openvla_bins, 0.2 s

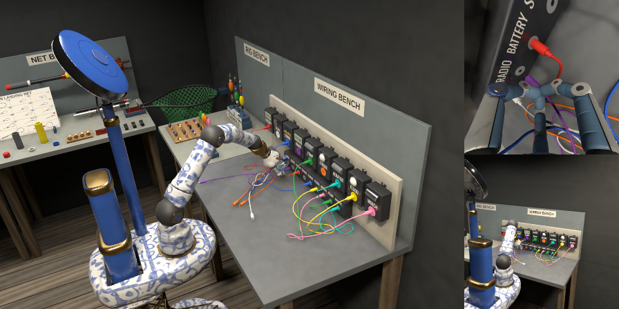R 256 80 1996, 62 55 56, -69 72 7, 1, tips 0 -9 130, 8 1 134, -8 1 134. Base. Camera 1930, -10 -87 -49

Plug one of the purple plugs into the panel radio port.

131 128 129 128 128 128 6 128 128 128 128 128 128 128 128 128 128 128 128
